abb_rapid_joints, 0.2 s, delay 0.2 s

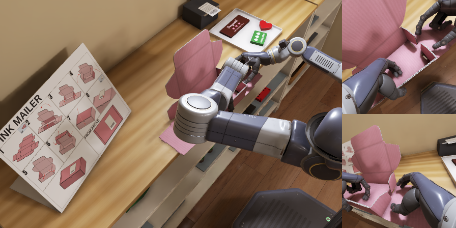R joints 88 26 -88 99 75 -52 9, 482 -136 831, 6 82 -57, 100 -2 7, 54, tips 15 12 124, 23 81 125, 6 82 125, -10 40 66, -21 39 60. L joints 21 93 -109 96 76 -60 74, 439 16 823, -37 -4 -93, -92 15 36, 38, tips 14 -17 124, 23 -70 124, 6 -70 124, -10 -41 64, -21 -39 59. Torso joints 513. Base. Camera 82 767 1816, 38 -48 -79, -77 -63 1
T_ROB_R: MoveAbsJ [87.8,26.0,-87.8,99.1,75.3,-51.9,9.2], vmax, fine, tool0;
T_ROB_R: g_MoveTo 54.4;
T_ROB_R: Set_thumb [14.6,12.3,123.8];
T_ROB_R: Set_index [23.4,81.5,125.1];
T_ROB_R: Set_middle [6.1,81.9,124.9];
T_ROB_R: Set_ring [-9.8,40.0,66.2];
T_ROB_R: Set_little [-21.0,38.7,59.6];
T_ROB_L: MoveAbsJ [21.0,93.0,-109.3,95.8,76.4,-60.0,73.9], vmax, fine, tool0;
T_ROB_L: g_MoveTo 37.6;
T_ROB_L: Set_thumb [14.4,-17.2,124.2];
T_ROB_L: Set_index [23.2,-70.0,124.4];
T_ROB_L: Set_middle [6.1,-69.5,123.9];
T_ROB_L: Set_ring [-9.5,-40.8,64.4];
T_ROB_L: Set_little [-21.3,-39.1,58.5];
Set_torso [513.2];
Set_base [0.0,0.0,0.0];

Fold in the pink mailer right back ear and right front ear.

T_ROB_R: MoveAbsJ [87.1,24.1,-85.5,99.2,73.8,-53.9,8.8], vmax, fine, tool0;
T_ROB_R: g_MoveTo 54.6;
T_ROB_R: Set_thumb [14.8,12.8,123.8];
T_ROB_R: Set_index [23.4,81.1,125.1];
T_ROB_R: Set_middle [6.1,81.5,125.0];
T_ROB_R: Set_ring [-9.9,39.9,65.5];
T_ROB_R: Set_little [-20.7,38.6,59.6];
T_ROB_L: MoveAbsJ [20.8,92.1,-110.0,95.2,77.2,-60.2,73.2], vmax, fine, tool0;
T_ROB_L: g_MoveTo 38.9;
T_ROB_L: Set_thumb [14.4,-18.6,124.2];
T_ROB_L: Set_index [23.4,-73.0,125.5];
T_ROB_L: Set_middle [6.2,-72.5,125.2];
T_ROB_L: Set_little [-21.0,-39.1,58.6];
Set_torso [512.2];
Set_base [0.1,0.0,0.0];
